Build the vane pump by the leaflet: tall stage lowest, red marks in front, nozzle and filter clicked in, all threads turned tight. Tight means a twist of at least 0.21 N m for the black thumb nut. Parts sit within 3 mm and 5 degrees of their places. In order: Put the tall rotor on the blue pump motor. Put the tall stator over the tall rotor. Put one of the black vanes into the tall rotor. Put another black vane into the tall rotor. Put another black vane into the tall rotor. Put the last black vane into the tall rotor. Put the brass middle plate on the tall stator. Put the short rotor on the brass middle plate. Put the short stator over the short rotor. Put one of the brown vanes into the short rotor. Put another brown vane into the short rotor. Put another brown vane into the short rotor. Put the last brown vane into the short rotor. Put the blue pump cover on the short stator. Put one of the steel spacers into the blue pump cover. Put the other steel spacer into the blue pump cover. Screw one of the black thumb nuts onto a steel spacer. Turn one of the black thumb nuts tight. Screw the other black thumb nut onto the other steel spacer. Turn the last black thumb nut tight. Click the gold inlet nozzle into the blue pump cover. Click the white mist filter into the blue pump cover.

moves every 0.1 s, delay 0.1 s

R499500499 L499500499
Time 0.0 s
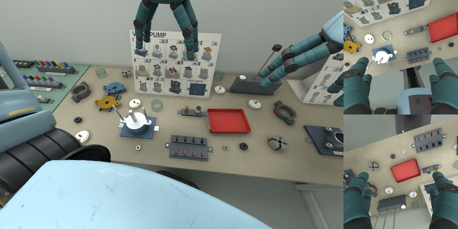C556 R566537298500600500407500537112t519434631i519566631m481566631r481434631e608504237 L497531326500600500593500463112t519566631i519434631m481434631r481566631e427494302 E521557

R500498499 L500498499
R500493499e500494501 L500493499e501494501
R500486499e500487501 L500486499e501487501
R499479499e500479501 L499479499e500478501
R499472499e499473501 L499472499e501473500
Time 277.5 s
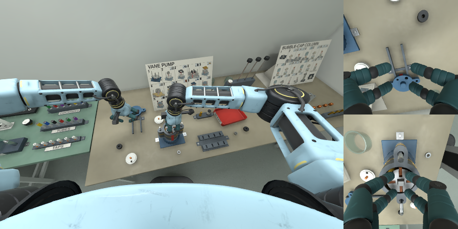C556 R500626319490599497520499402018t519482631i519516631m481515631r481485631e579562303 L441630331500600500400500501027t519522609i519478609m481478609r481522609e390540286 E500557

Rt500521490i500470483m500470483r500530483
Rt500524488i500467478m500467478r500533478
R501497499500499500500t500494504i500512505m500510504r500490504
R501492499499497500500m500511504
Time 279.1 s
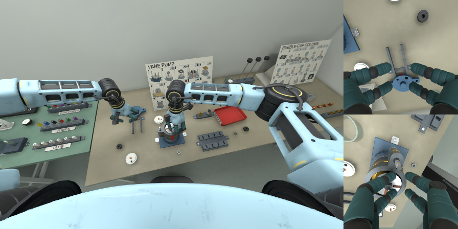C556 R505626315500598480553483417015t519485631i519516631m481515631r481485631e577561304 L441630331500600500400500501027t519522609i519478609m481478609r481522609e390540286 E500557

R501503499
R500503499 L501500499
hold
R499502498t500498501r500499500
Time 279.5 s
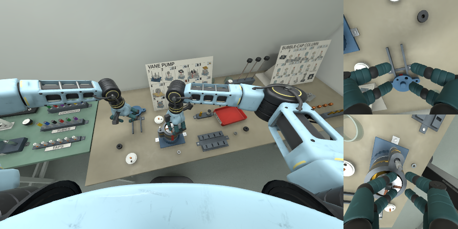C556 R505626316500598480554483418014t519486631i519516631m481515631r481485631e577562304 L441630331500600500400500501027t519522609i519478609m481478609r481522609e390540286 E500557

R499502498t500497501
R498502498
R498502498t499496501
R498502498r500498500
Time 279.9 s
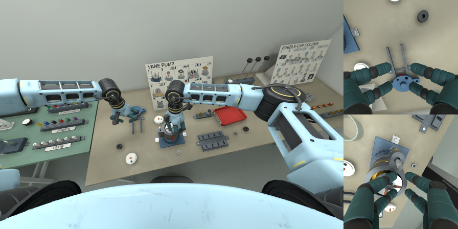C556 R504626315500598480554483417013t519486630i519516631m481515631r481485631e577562304 L441630331500600500400500501027t519522609i519478609m481478609r481522609e390540286 E500557

Rt499495502r500499500
Rt500495502
R499501498
R499499498t500494502r500501500
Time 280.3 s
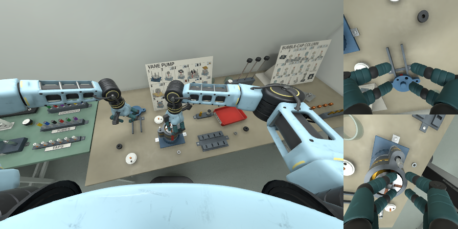C556 R503626315500598480554483417013t518486630i519516631m481515631r481484631e576562304 L441630331500600500400500501027t519522609i519478609m481478609r481522609e390540286 E500557

R499497499
R500495499t500494502
R501495499
R501495499t500498501
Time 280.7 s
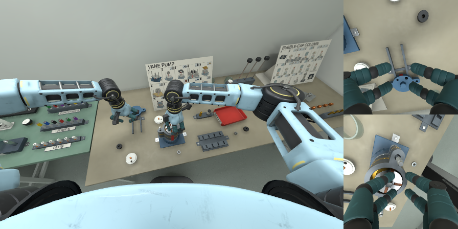C556 R503625315500598480554483418018t518482632i519516631m481515631r481485631e576561304 L441630331500600500400500501027t519522609i519478609m481478609r481522609e390540286 E500557

Rt500501500
Rt500504499
hold
Rt500503499
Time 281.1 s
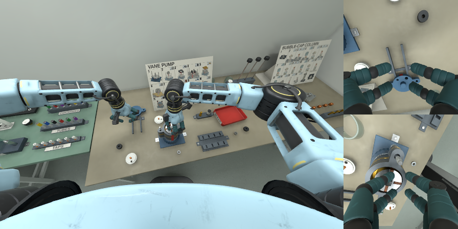C556 R503624315500598480554483417017t518482632i519516631m481515631r481485631e576561304 L441630331500600500400500501027t519522609i519478609m481478609r481522609e390540286 E500557

hold
R500500500501502500500
R499500501503505499500
R497500503506510498500
R495499505509515498500
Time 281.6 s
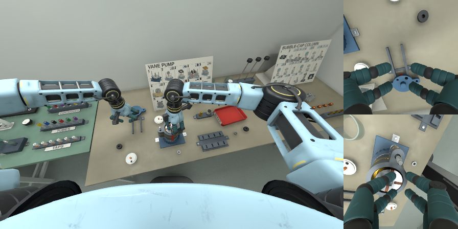C556 R503624315500598481552484416015t519484631i519516631m481515631r481485631e576561304 L441630331500600500400500501027t519522609i519478609m481478609r481522609e390540286 E500557

R493499506511519498500
R493500506512522498500
R494501505512521499500
R495502504510518499500
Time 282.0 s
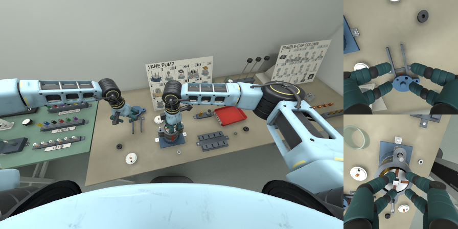C556 R501624318500600492534492406015t519484631i519516631m481515631r481485631e575560305 L441630331500600500400500501027t519522609i519478609m481478609r481522609e390540286 E500557

R497502502508512500500
R499502501
R500501500502503500500
hold
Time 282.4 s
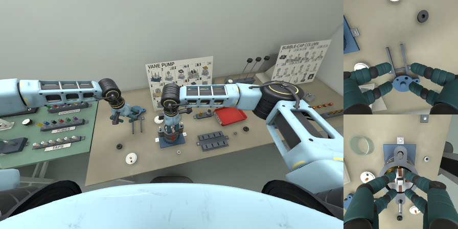C556 R500625319500600500522500402015t519484631i519516631m481515631r481485631e575560305 L441630331500600500400500501027t519522609i519478609m481478609r481522609e390540286 E500557

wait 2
Lt500501503i500498503m500498503r500502503
Lt500511513i500489513m500489513r500511513
Lt500525520i500473521m500473521r500527521
Lt500538518i500464519m500464519r500536519
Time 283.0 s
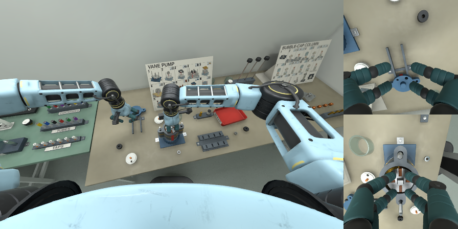C556 R500625319500600500521500402015t519484631i519516631m481515631r481485631e574560305 L441630331500600500400500501032t519524613i519476613m481476612r481524612e390540286 E500557

Lt500533510i500466511m500466512r500534512
Li500477503m500477504r500523504
Lt500508500m500488500r500512500
hold
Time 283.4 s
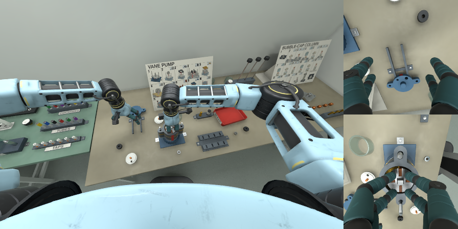C556 R500625319500600500521500402015t519484631i519516631m481515631r481485631e574560305 L441630331500600500400500501109t519564631i519439632m481439632r481561632e390540286 E500557

hold
R501491499 L500504507500504500500t500488500i500512500m500512500r500489500
R504480499500498500500 L499509516500509500500i500512500m500512500
R512466500501495500500 L499517530500520500500i500511500m500511500r500489500
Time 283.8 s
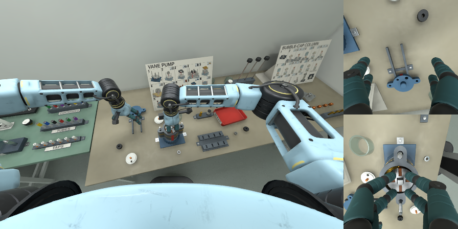C556 R500624319500600500521500402015t519484631i519516631m481515631r481485631e574560305 L441630332500600500400500503105t519560632i519439632m481439632r481561632e391540286 E500557

R525457501500492500500 L498523541500529500500t500499500i500504501m500504501r500496501
R543461502500489500500 L498527548500538500500t500484501i500525501m500525501r500475501
R559471503500486500500 L498529551501542500500t500496501i500506501m500506501r500495501
R570487503500484500500 L498530553501544500500t500482500i500527499m500528499r500473499
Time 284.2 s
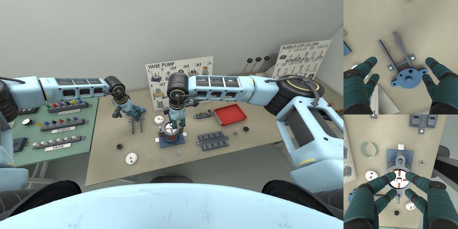C556 R507613319500600500529500404015t518484631i519516631m481515631r481485631e581555304 L440637344500600499405501531078t519548633i519454633m481454633r481546633e397544292 E500557

R575502503500483500500 L498530552501542500500t500506499i500490498m500490498r500509498
R574517503500482499500 L498526545501535500500
R572529502499482499500 L499521536502526500500
R567539502500482499500 L499513522502516500500t500505499
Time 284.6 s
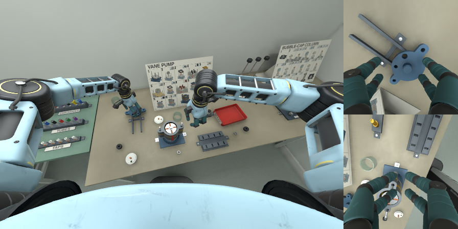C557 R528613321499600501545501411015t519484631i519516631m481515631r481485631e598553295 L439646359500600498426501567080t519549632i519453632m481454632r481547632e408553299 E500557

R563545502500483499500e535506464 L499507511
R559549502500484499500
R555548502500486499500 L499500501
R546542501500489499500
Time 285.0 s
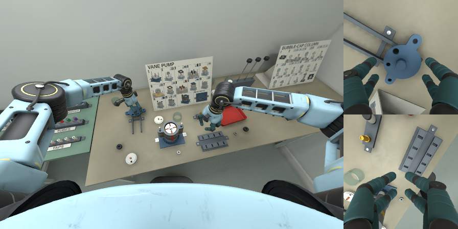C556 R547628322499600500560500420015t519484631i519516631m481515631r481485631e611556284 L439649364500600500433500574088t519552631i519448631m481448631r481551632e413558301 E500557

R537532501501492499500
R523520500501495500500
R512510499501497500500
hold
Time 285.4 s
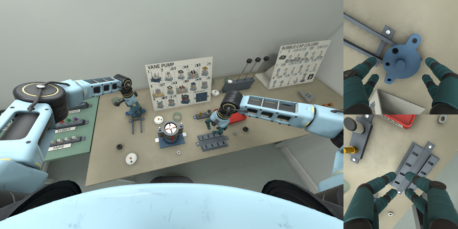C556 R558638323500600500567500426015t519484631i519516631m481515631r481485631e615558278 L439649364500600500433500574088t519552631i519448631m481448631r481551632e413558301 E500557

hold
R500500499
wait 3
R499499499
R498499500 L499499498
hold
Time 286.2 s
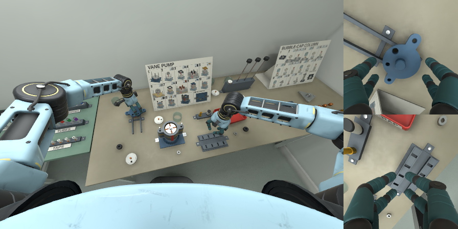C556 R559638322500600500568500426015t519484631i519516631m481515631r481485631e616558277 L439649364500600500433500574088t519552631i519448631m481448631r481551632e413558301 E500557

hold
hold
R500500499
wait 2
L499507500
L498515500
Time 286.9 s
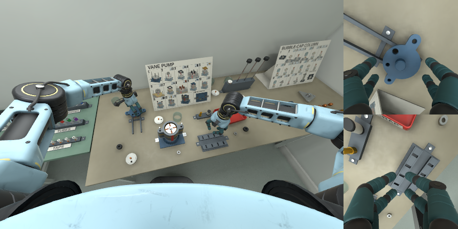C556 R559638323500600500568500426015t519484631i519516631m481515631r481485631e615558277 L439649364500600500433500574088t519552631i519448631m481448631r481551632e413558301 E500557

L499522500
L499523499
L499518499
L500510499
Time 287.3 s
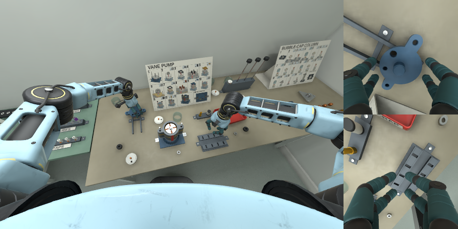C556 R559638323500600500567500426015t519484631i519516631m481515631r481485631e615558277 L438655364500600500433500574088t519552631i519448631m481448631r481551632e416561302 E500557

hold
hold
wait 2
Lt500496500i500504500m500504500r500496500
hold
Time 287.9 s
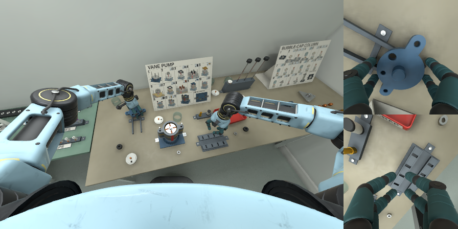C556 R559638323500600500567500426015t519484631i519516631m481515631r481485631e615558277 L438657364500600500433500574088t519552631i519448631m481448631r481551632e417563302 E500557

Lt500496500i500504500m500504500
Lt500496500i500504500m500504500r500496500
Lt500495500i500504500m500504500r500496500
Li500504500m500504500
Lt500501500i500499500m500505500r500496500
Lt500494500i500510500m500510500r500491500
Lt500478498i500533496m500533496r500468496
Lt500463492i500553484m500552484r500448484
L501495498t500459489i500558478m500558478r500443478
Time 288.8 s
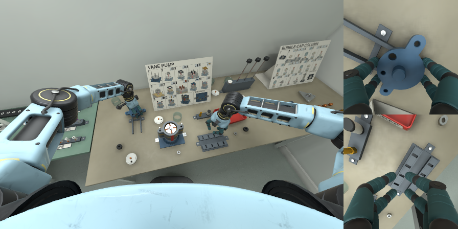C556 R559638323500600500568500426015t519484631i519516631m481515631r481485631e615558277 L438657364500600500433500574073t519544631i519455631m481456631r481544632e417563302 E500557

L503487496
L508475492t499462490
L517462486
L526453479
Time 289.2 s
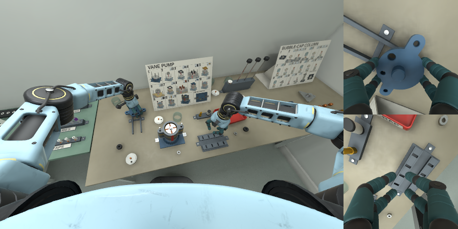C557 R559638322500600500568500426015t519484631i519516631m481515631r481485631e615558277 L440654363500600500433500574071t520543630i519455631m481456631r481542631e415561301 E500557

L533448473
L537446470
L540446468
L541447468e496466498
